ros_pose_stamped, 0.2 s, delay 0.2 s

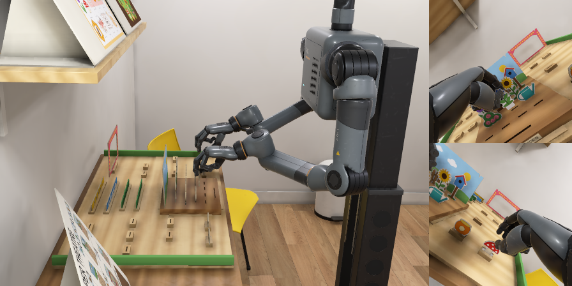R 435 -303 79, 40 4 -91, 91 8 41, 14, tips 18 43 122, 26 74 125, 6 73 124, -12 33 67. L 450 -41 92, 49 -3 -87, -87 6 -49, 0, tips 21 -57 114, 25 -68 125, 6 -65 128, -12 -33 68. Base. Camera 486 1488 704, -4 -95 -31, -100 4 3
right_pose: {position: {x: 0.4355, y: -0.3033, z: 0.0794}, orientation: {x: 0.660, y: 0.722, z: 0.153, w: 0.140}}
right_gripper: {position: 0.0139}
right_thumb: {thumb_x: 0.0176, thumb_y: 0.0428, thumb_z: 0.1220}
right_index: {index_x: 0.0260, index_y: 0.0735, index_z: 0.1246}
right_middle: {middle_x: 0.0056, middle_y: 0.0729, middle_z: 0.1243}
right_ring: {ring_x: -0.0125, ring_y: 0.0333, ring_z: 0.0675}
left_pose: {position: {x: 0.4504, y: -0.0409, z: 0.0923}, orientation: {x: -0.663, y: 0.705, z: -0.182, w: 0.174}}
left_gripper: {position: 0.0000}
left_thumb: {thumb_x: 0.0208, thumb_y: -0.0568, thumb_z: 0.1143}
left_index: {index_x: 0.0254, index_y: -0.0676, index_z: 0.1248}
left_middle: {middle_x: 0.0056, middle_y: -0.0648, middle_z: 0.1276}
left_ring: {ring_x: -0.0124, ring_y: -0.0332, ring_z: 0.0677}
base: {forward: 0.0000, left: 0.0000, turn_left: 0.000}

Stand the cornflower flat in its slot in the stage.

right_pose: {position: {x: 0.4352, y: -0.3030, z: 0.0698}, orientation: {x: 0.663, y: 0.719, z: 0.151, w: 0.141}}
right_thumb: {thumb_x: 0.0175, thumb_y: 0.0428, thumb_z: 0.1220}
right_index: {index_x: 0.0261, index_y: 0.0734, index_z: 0.1246}
right_ring: {ring_x: -0.0122, ring_y: 0.0331, ring_z: 0.0679}
left_pose: {position: {x: 0.4542, y: -0.0414, z: 0.0844}, orientation: {x: -0.666, y: 0.700, z: -0.185, w: 0.180}}
left_thumb: {thumb_x: 0.0244, thumb_y: -0.0752, thumb_z: 0.1004}
left_index: {index_x: 0.0243, index_y: -0.0552, index_z: 0.1215}
left_middle: {middle_x: 0.0056, middle_y: -0.0555, middle_z: 0.1245}
left_ring: {ring_x: -0.0122, ring_y: -0.0330, ring_z: 0.0681}
